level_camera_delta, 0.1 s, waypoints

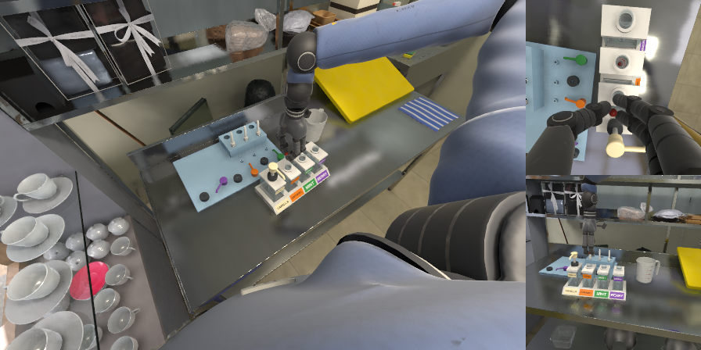R 98 578 540, -1 100 1, 63 1 -78, 4, tips 0 -15 177, 15 8 177, -15 14 178. Head -24 53. Camera 801, 0 80 59, 100 0 0

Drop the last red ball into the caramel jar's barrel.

R509528494500502499497t500502498i500501500m500495498 E501497
